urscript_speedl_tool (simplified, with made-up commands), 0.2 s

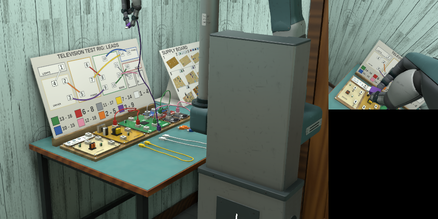R -110 198 1527, -8 99 -9, -76 -1 65, 3, tips 18 34 125, 16 58 126, 7 45 62. Base. Camera 698, 0 31 95, 100 0 0

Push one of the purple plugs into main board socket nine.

speedl(in_tool([0.001, -0.002, -0.003, 0.00, 0.00, 0.00]), a=5)
rq_move(255)
set_thumb([0.000, 0.000, 0.000])
set_index([0.000, 0.000, 0.000])
set_middle([0.000, 0.000, 0.000])
set_base([-0.031, 0.000, 0.16])
